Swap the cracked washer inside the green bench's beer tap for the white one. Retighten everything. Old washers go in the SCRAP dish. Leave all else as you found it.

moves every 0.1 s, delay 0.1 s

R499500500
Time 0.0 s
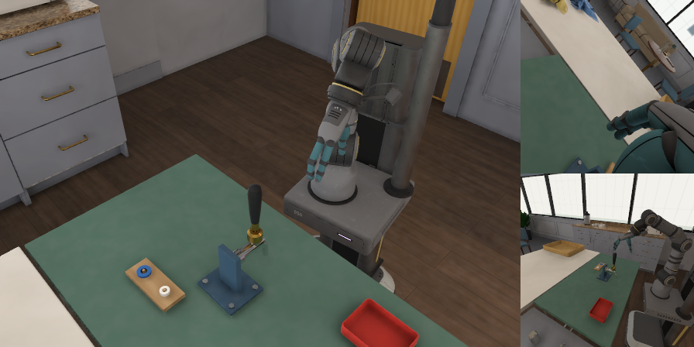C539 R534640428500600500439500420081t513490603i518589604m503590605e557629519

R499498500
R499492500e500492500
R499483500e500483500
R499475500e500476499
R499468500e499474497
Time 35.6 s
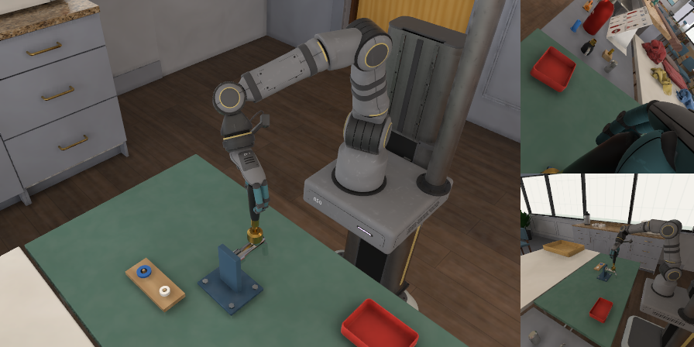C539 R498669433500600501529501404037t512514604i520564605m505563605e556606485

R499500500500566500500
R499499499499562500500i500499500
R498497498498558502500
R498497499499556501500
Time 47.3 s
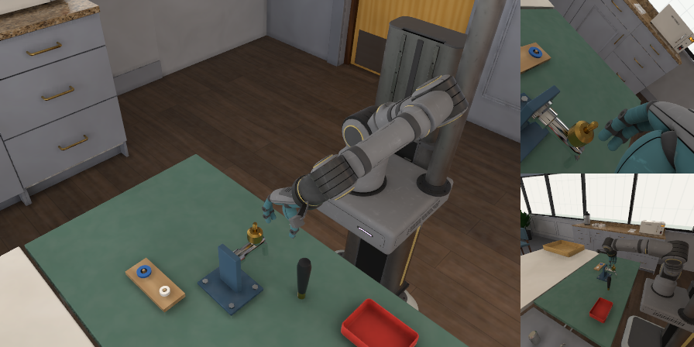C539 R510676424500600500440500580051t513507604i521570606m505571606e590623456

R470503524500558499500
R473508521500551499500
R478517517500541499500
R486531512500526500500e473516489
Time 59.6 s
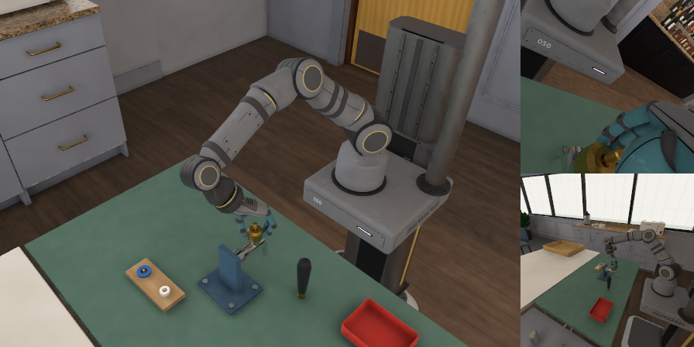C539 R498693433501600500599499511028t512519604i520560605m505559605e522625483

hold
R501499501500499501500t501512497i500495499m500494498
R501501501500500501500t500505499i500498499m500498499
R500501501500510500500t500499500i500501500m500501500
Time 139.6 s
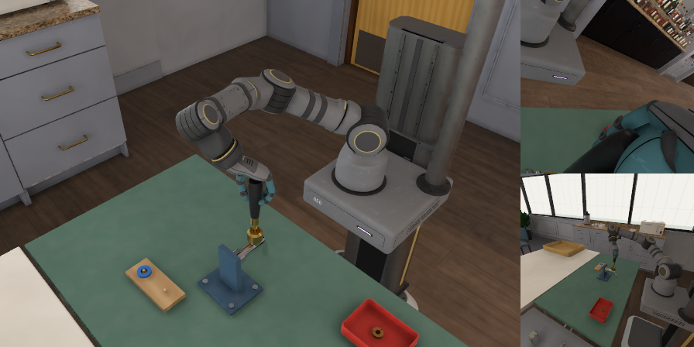C539 R498668434500600500599500486020t513521604i520554606m505552605e509641500

R500501500
R500499500
R500499502
hold
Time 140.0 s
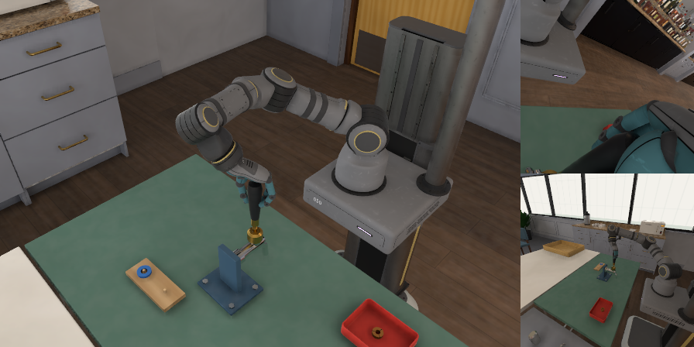C539 R499668433500600500599500486020t512521604i520553606m504553605e509641500

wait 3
R499499501500501500500
R499499501500503500500
R499499501500513500500t502518495i498490496m501492497
R499499501500525500500
R499499501500542500500
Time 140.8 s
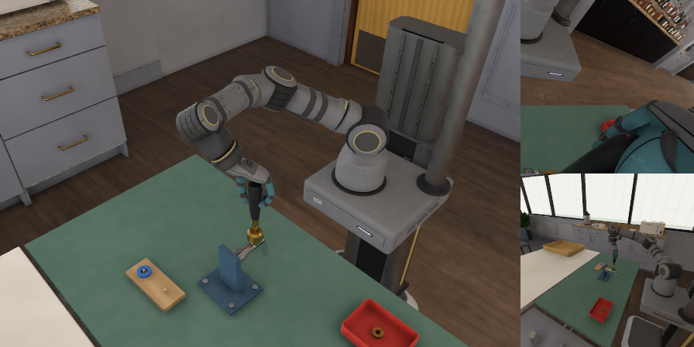C539 R498668433500600500596500473020t511521604i520553606m505553606e510640503

R499499501500555500500t503517496
R499499501500564500500e530477556
R499499501500568500500
R499499502499569500500
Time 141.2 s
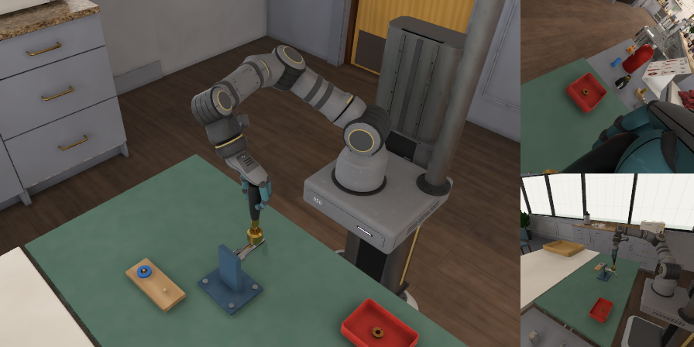C539 R498669433499600501564501423020t511521604i520554605m506554606e515635516

R499499502499569500500
R499498502499569500500
R499498501499569500500t504516496m499490496
R500498501499569500500
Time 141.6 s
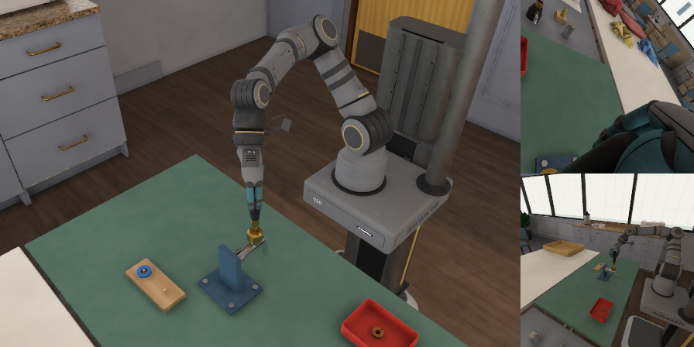C539 R498668433499600501487501401020t512522604i520555606m506554606e535620527

R500499501499568499500
R500501500499567499500e552476458
R501501500500566499500e527486462
R500501500500566500500e507492463
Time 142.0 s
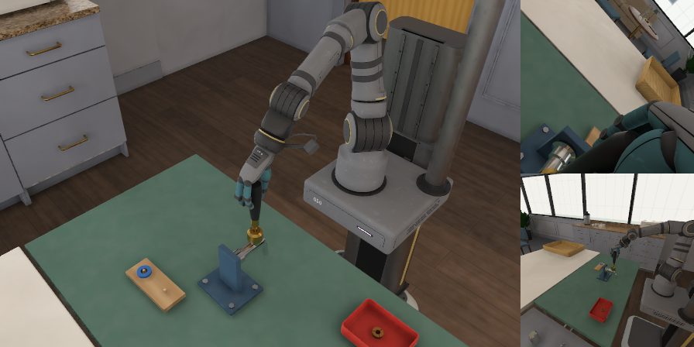C539 R498669433501600501419501441020t512522605i520555606m505554606e561606515

R500500500500568501500e499494457
R500500500500569502500
R500500500501569502500
R500499500501569502500e522510418
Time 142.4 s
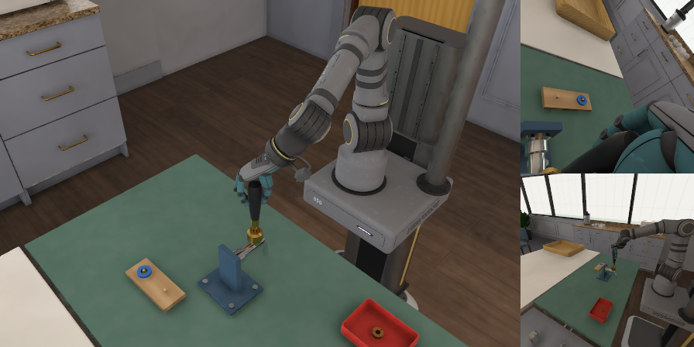C539 R498669434501600500404501528020t513521605i520554605m505553606e564603494

R501499500500568501500
R501498499500568501500
R500499499500566501500e498534428
R500500498500557500500
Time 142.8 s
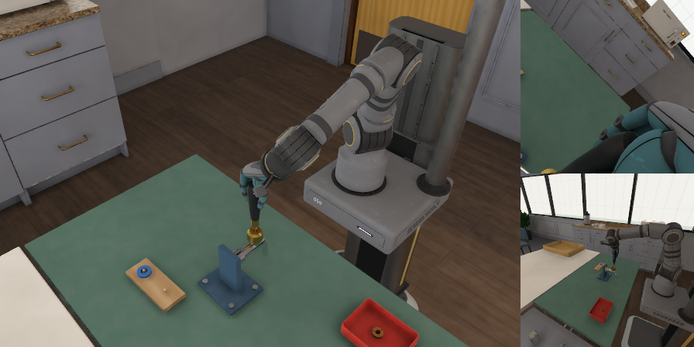C539 R498669434500600500447500585020t513521605i520554605m505553606e569609472

R500500499500544500500
R500500499500527500500
hold
hold
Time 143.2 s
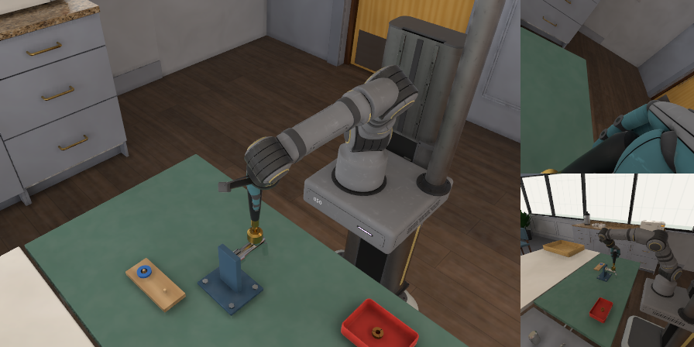C539 R498669434500600500494500600020t513521605i520554605m505553606e564618456

hold
R499499499500500500500t502513496i499492497m500494497
R499499499500499499500t501505499i500497499m500498499
R499499500500489499500t500499500i500501500m500501500
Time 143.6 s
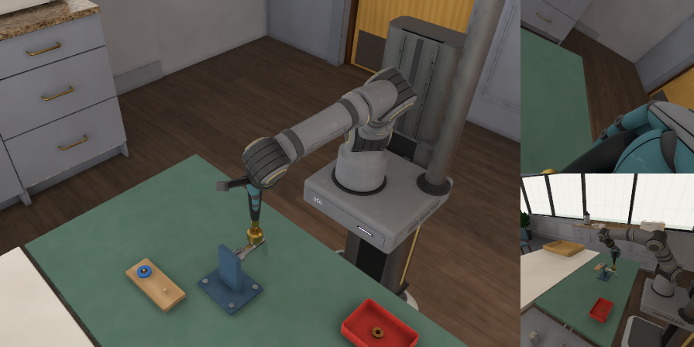C539 R498669434500600500496500600020t513521605i520555605m505553606e564619455

R499499500500475500500t500498500e511485519
R499499500500456500500t500497500i499501500m500501500
R498499500500443500500t500497500i500502500m500502500e515467553
R499499500500435500500t500495500i500505500m500506500
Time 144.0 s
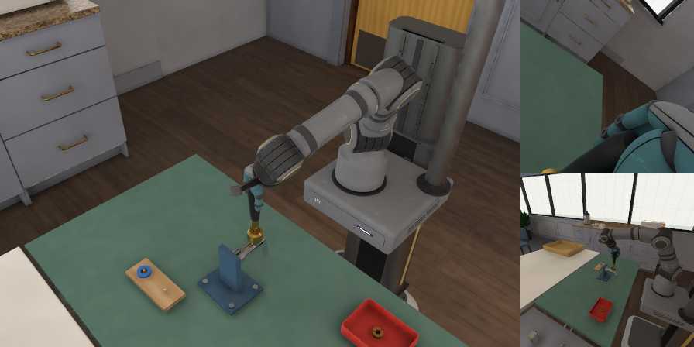C539 R498669433500600500463500593025t513519605i520557606m505556606e567615460

R499500500500432500500i500507500m500510499
R499501500500432500500t500498500m500507499
R499501500500432500500i500503500e462492593
R499501499500432500500
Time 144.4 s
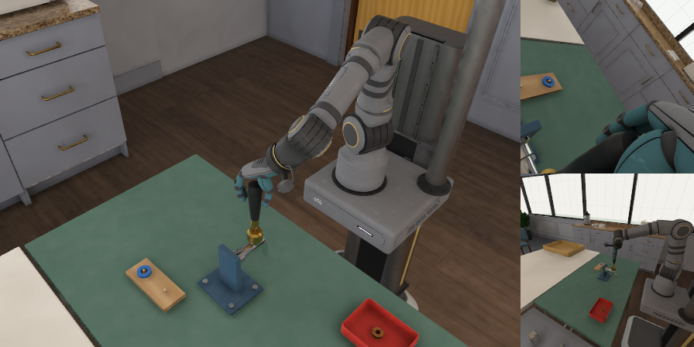C539 R498669434500600501404500528036t513515605i520564606m505564605e562603494

R499499499499432500500m500499500e460516582
R500499500499432500500
R499499500499432500500
R499499500500432500500
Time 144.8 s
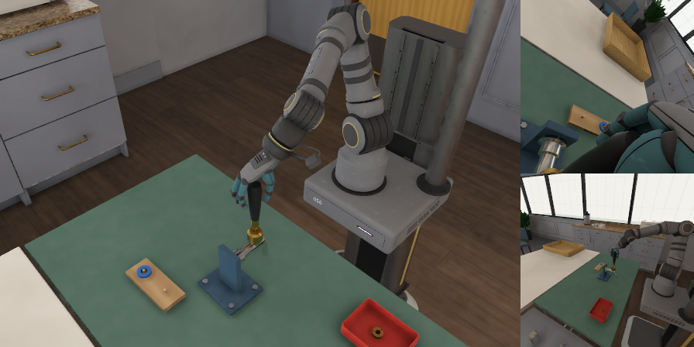C539 R498669433500600500410501457036t513515605i520564606m505563605e552608515

R498500500500433500500
R499501500500433500500
R499502500500432500500
R499501500500431500500
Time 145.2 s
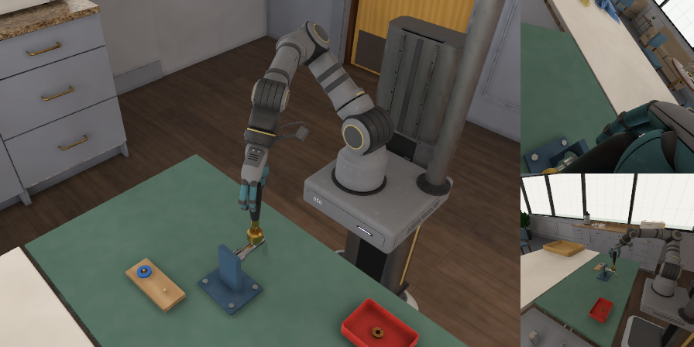C539 R498668433500600501469501405036t513515605i520564606m505563605e532627532

R499501499500431500500e449554470
R500501499500431500500
R500501499500431500500t500503500i500496500m500498500
R500500500500432500500t500505500i500494500m500495500
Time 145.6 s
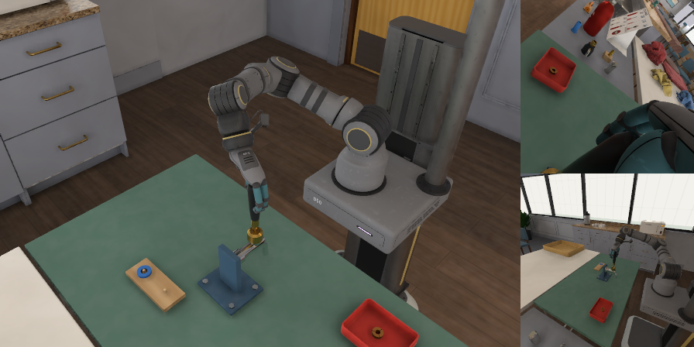C539 R498669433500600501549501413036t513515605i520564606m505563605e513646524

R500500500500434500500t500505500i500494500
R500500500500443500500t500505500i500493500m500495500e493495447
R500499500500456500500t500505500i500493500m500495500e500487460
R500498501500474500500t500505500i500493500m500495500e504484478
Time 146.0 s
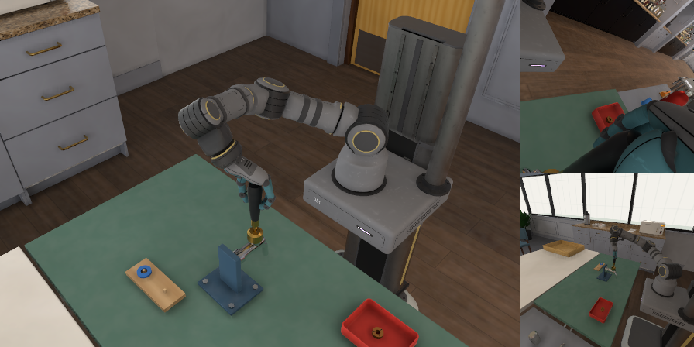C539 R498669433501600500597499475023t513520605i520556606m505557605e506649501

R500498501500491501500t499500500i500499499m500495500
R500498501500509501500t500505499i499496499m500499500e505486510
R499499500500525501500t500511497i499493498m500497498
R499499500500542500500t501517495i499490497m500495497
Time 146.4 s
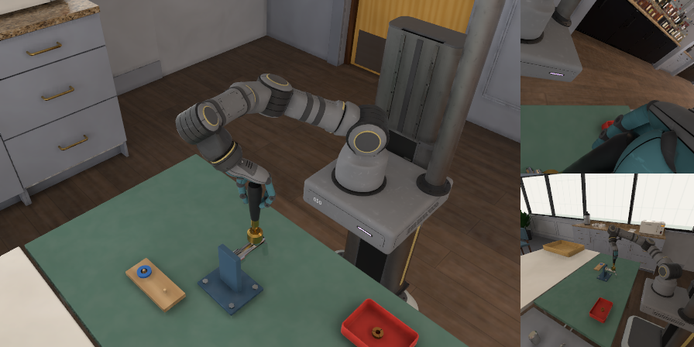C539 R498669433500600500597500478022t513520605i520555606m505555606e508645501

R499499500500556500500t502517495m500493497
R499498500500564500500i498490497
R499498500500568500500t502517495e537472555
R499498500499568500500m500492497
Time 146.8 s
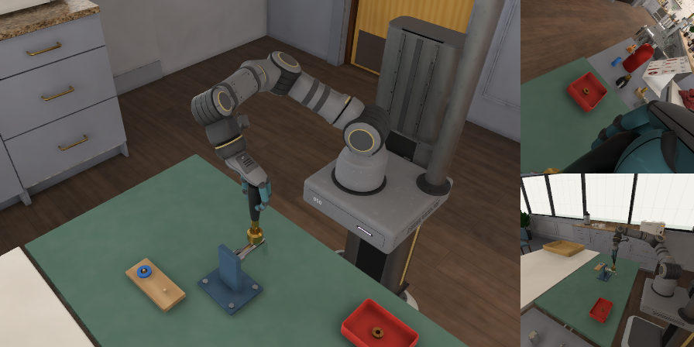C539 R498669433500600501556501417020t512522604i521554606m505556605e516637521

R499498500499569500500t503516495i498489497
R499498500499568500500
R499498501499569500500
R499497501499568501500e579444476
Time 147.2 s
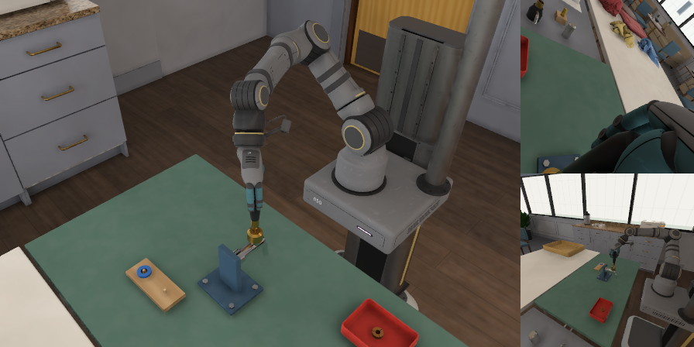C539 R498669433500600501487501401020t513522604i521554606m506556605e531625529

R500498500499568501500
R500500500500568500500e556467455
R500501500500568499500e531479455
R499500500500568500500e511488456
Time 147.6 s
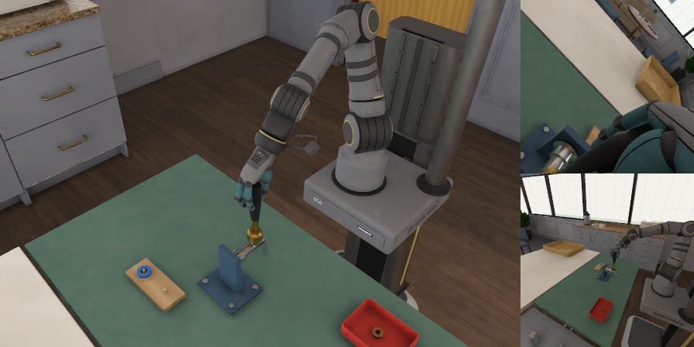C539 R498669433501600501419501442020t513523604i521555606m506556605e557607518

R499499500500568501500e505491449
R499499500501569502500
R499498501501569502500
R500498501500568501500
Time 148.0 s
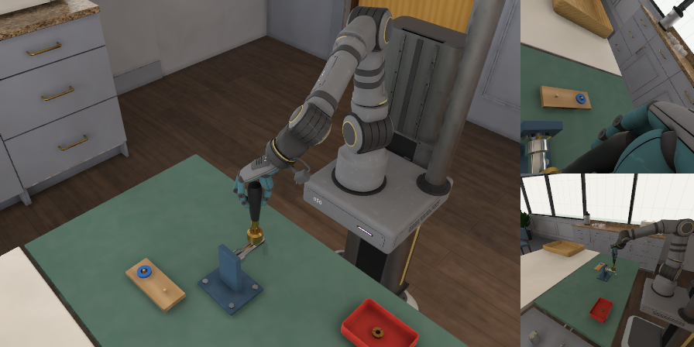C539 R498670433501600500402501520020t514522604i521554606m506555605e561604500

R500498500500568501500
R500498500500567501500
R500499500500565500500e495536429
R500499500500555500500
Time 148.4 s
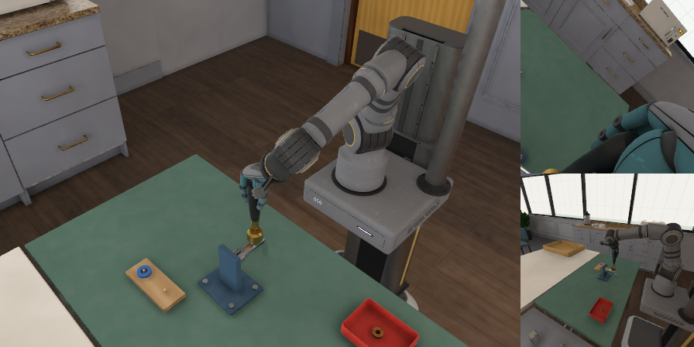C539 R498669433500600500457500590020t513521604i521554606m506555605e569613464

R500499500500543499500
R500499500500526499500
Rt504517495m499493497
R500499500500503500500
